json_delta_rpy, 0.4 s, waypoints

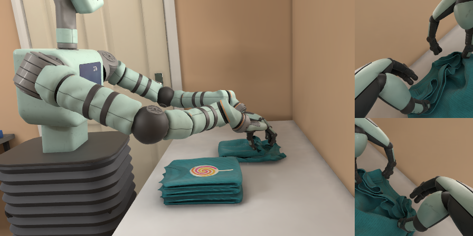R 657 14 54, 22 27 -94, 95 14 27, 44, tips 12 11 105, 18 67 105, 3 67 106. L 665 112 44, 17 -31 -93, -91 32 -27, 43, tips 13 -11 104, 18 -67 105, 3 -67 105. Base. Camera 479 -936 391, -10 97 -23, 99 8 -9

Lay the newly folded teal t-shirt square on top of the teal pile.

{"right": {"position": {"x": 75.6, "y": -5.6, "z": 10.3}, "rotation": {"roll": -0.1, "pitch": -3.7, "yaw": 0.2}, "thumb": {"thumb_x": 0.1, "thumb_y": 0.1, "thumb_z": 0.0}, "index": {"index_x": 0.0, "index_y": -0.2, "index_z": 0.0}, "middle": {"middle_x": 0.0, "middle_y": -0.2, "middle_z": 0.0}}, "left": {"position": {"x": 78.5, "y": -11.0, "z": 8.8}, "rotation": {"roll": 0.1, "pitch": -3.6, "yaw": 0.0}, "thumb": {"thumb_x": -0.7, "thumb_y": 0.2, "thumb_z": 0.0}, "index": {"index_x": 0.0, "index_y": 0.2, "index_z": 0.0}, "middle": {"middle_x": 0.0, "middle_y": 0.2, "middle_z": 0.0}}, "base": {"forward": 0.0, "left": 0.2, "turn_left": 0.0}}
